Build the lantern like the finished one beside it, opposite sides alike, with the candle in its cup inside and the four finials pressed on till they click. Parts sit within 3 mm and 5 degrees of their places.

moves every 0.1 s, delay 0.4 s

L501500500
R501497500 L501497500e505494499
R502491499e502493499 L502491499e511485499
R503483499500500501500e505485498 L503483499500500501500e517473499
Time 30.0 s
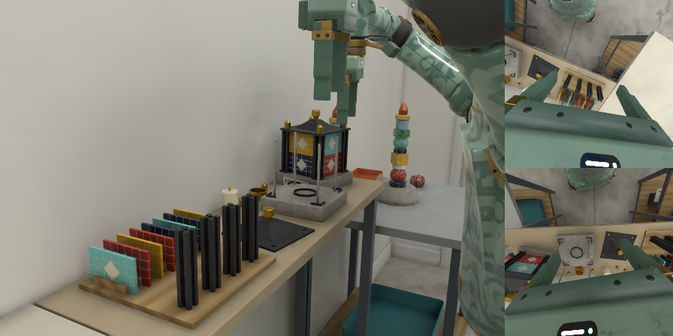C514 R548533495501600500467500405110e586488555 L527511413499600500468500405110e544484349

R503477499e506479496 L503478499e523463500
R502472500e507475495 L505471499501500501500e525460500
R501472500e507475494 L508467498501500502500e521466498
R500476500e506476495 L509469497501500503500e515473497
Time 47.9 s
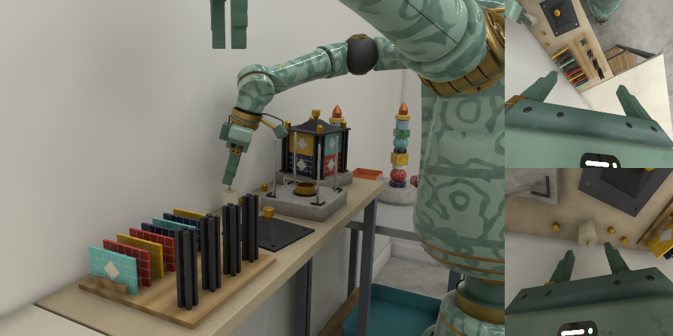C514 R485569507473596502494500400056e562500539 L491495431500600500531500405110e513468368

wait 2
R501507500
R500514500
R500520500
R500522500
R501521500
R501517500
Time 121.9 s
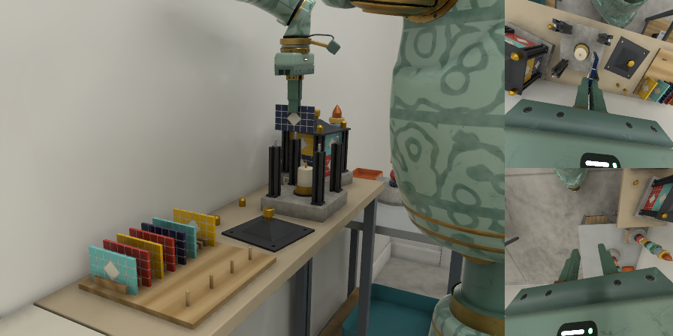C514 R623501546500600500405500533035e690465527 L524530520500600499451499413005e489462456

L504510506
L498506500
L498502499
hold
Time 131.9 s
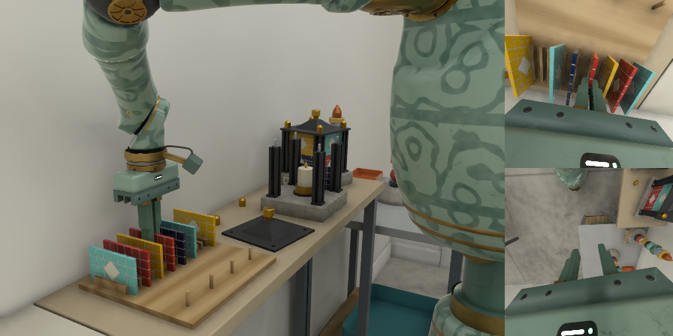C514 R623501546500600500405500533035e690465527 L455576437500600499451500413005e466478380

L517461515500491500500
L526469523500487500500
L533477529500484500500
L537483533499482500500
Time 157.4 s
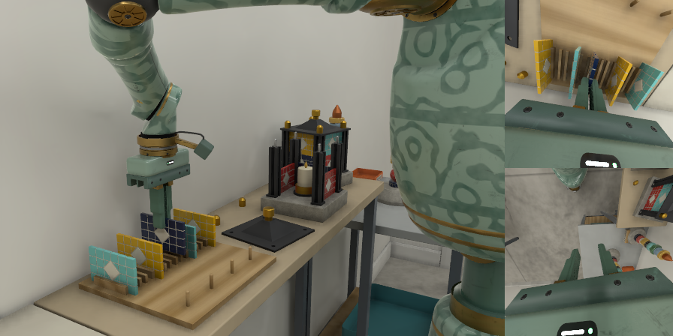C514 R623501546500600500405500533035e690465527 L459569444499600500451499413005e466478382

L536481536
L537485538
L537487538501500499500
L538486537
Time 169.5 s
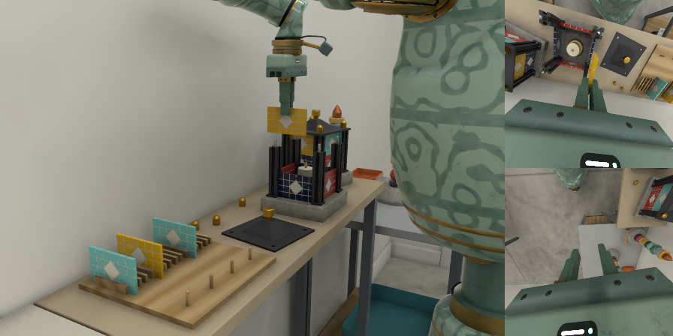C514 R623501546500600500405500533035e690465527 L519530516500600500450500413005e484465451

L516517517
L506517508
L500511502
hold
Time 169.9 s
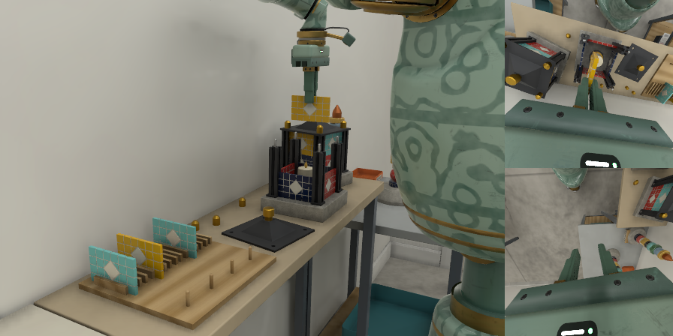C514 R623501546500600500405500533035e690465527 L534527531500600499450500413005e501464465

L500501499
hold
hold
hold
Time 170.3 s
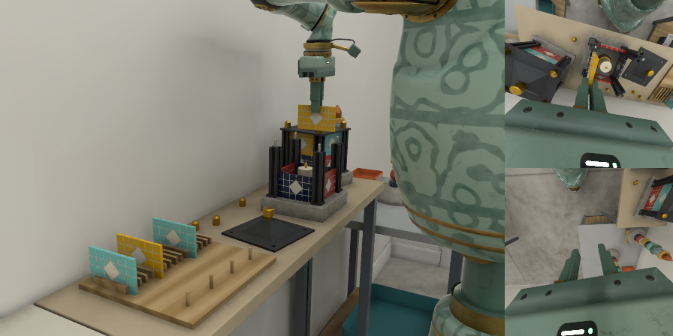C514 R623501546500600500405500533035e690465527 L537533534501600500450500413005e507468469

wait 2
L500500499
L500502499
L500504499
L500505499
L500505499
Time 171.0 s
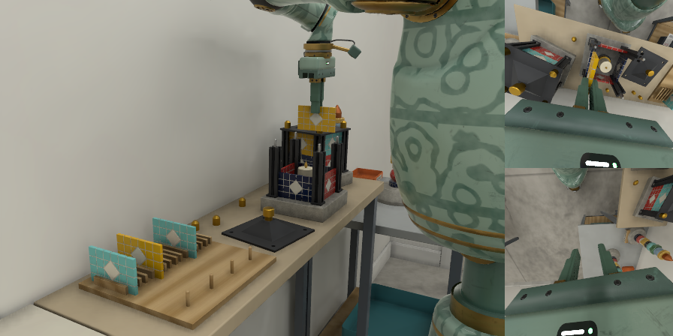C514 R623501546500600500405500533035e690465527 L537533534500600500450500413005e507468469

L500505499
L500505499
L501505499
L501505499
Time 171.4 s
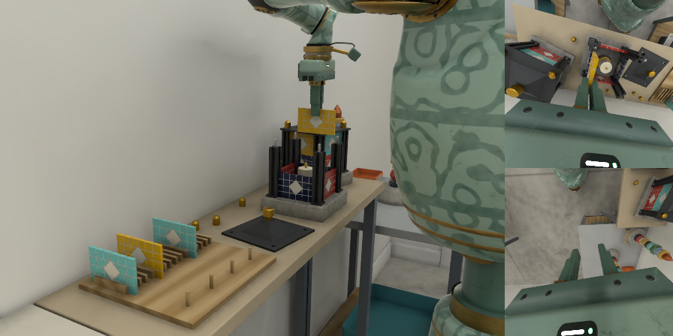C514 R623501546500600500405500533035e690465527 L537535534500600500450500413005e507469469

L500504500
L500504500
L500504500
L500505499
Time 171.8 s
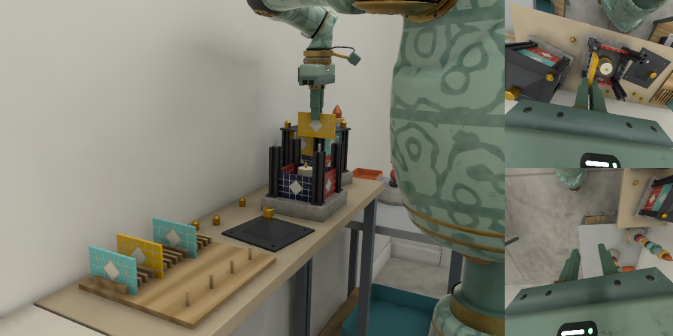C514 R623501546500600500405500533035e690465527 L537537534500600500450500413005e507471469

L500505499
L500504499
hold
hold
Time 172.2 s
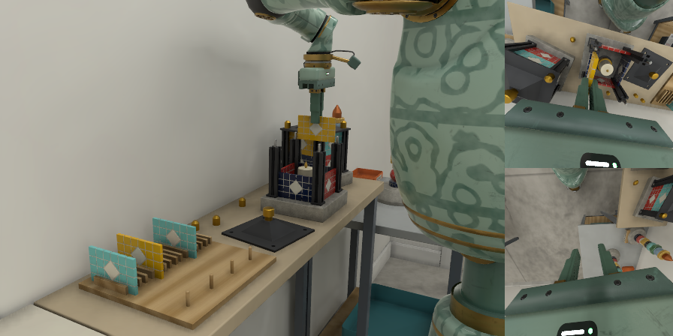C514 R623501546500600500405500533035e690465527 L537539534500600500450500413005e507472469

hold
L500510499
L500520499
L500526500
L500525500
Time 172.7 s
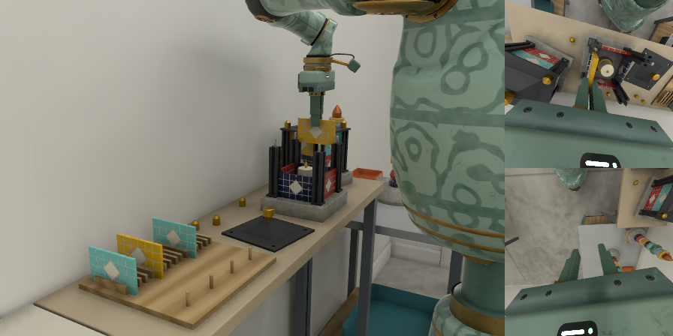C514 R623501546500600500405500533035e690465527 L537541534500600500450500413005e507473469

L501521499
L501514499
L500506499
hold
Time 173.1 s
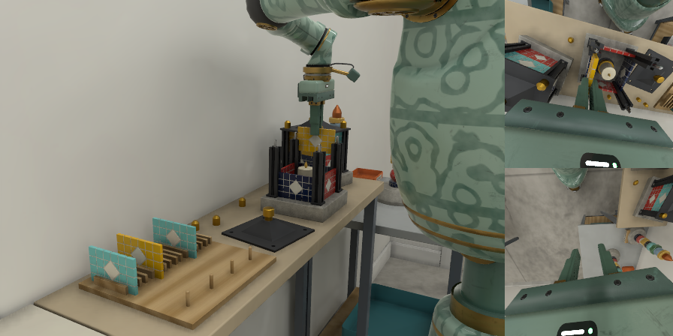C514 R623501546500600500405500533035e690465527 L537548534500600500450500413005e508477470

L500499500
hold
hold
L500500499499500500513
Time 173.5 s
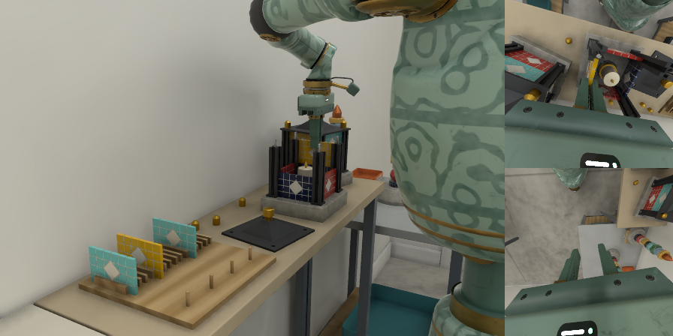C514 R623501546500600500405500533035e690465527 L537554534500600500450500413005e509481470

hold
hold
hold
L500498500
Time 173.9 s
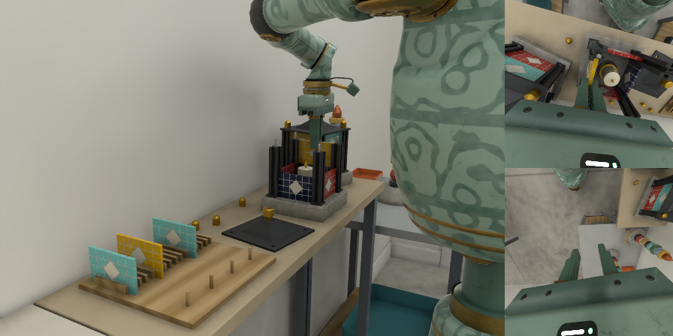C514 R623501546500600500405500533035e690465527 L537554534500600500450500413005e509481470

L500491500
L499483499
L496473495
L491468489
L480476478
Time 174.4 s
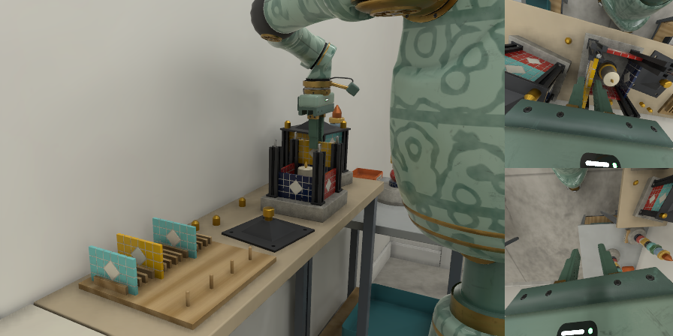C514 R623501546500600500405500533035e690465527 L537554534500600499450499413018e509481470

L470492466500500500500
L464504459e455501468
L463509458
L463511458
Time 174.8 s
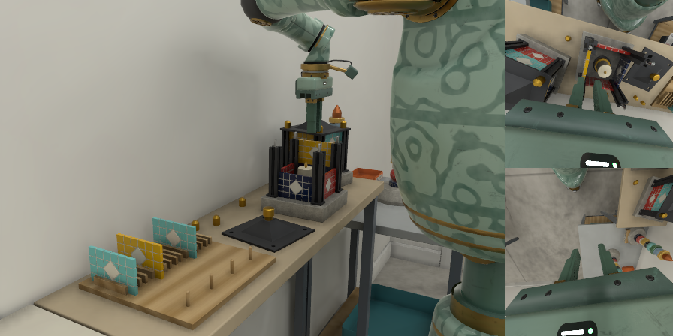C514 R623501546500600500405499533035e690465527 L535543531500600500450500413018e505474468

L463511458
L463512458
L464511459
L464511458
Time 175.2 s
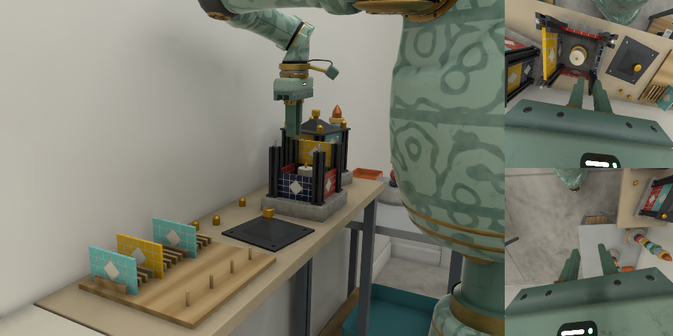C514 R623501546500600500405500533035e690465527 L520544515500600500450500413018e487473455

L464511459
L464511459
L464510459
L464510459
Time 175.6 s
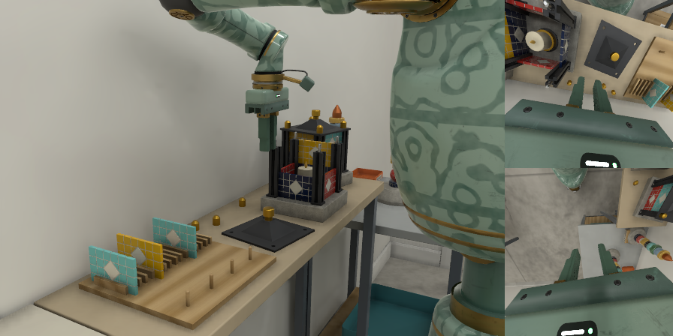C514 R623501546500600500405499533035e690465527 L505549498500600500450500413018e474473438

L464511459
L464511459
L463511459
L463510460
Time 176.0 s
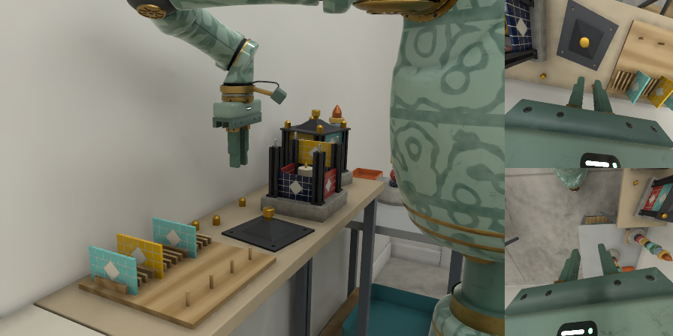C514 R623501546500600500405499533035e690465527 L490553481500600500450500413018e466474419

L465511461
L471517467
L478521475
L487520486
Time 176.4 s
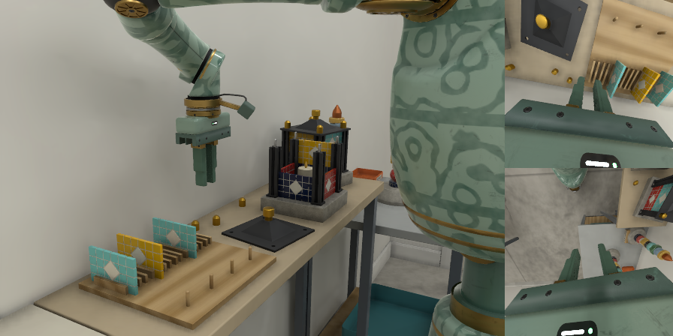C514 R623501546500600500405499533035e690465527 L474558463500600500450500413018e464475400

L495514495
L500507499
hold
hold
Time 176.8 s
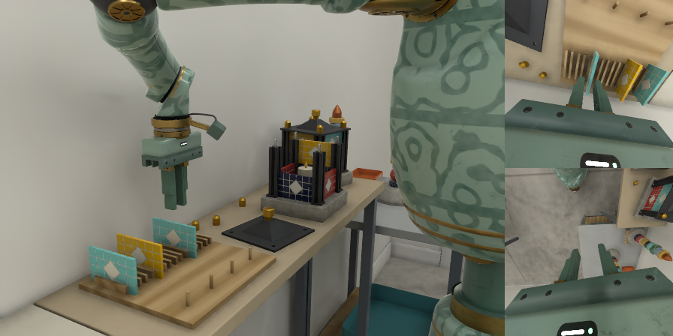C514 R623501546500600500405499533035e690465527 L463566451500600500450500413018e465477388

hold
hold
hold
hold
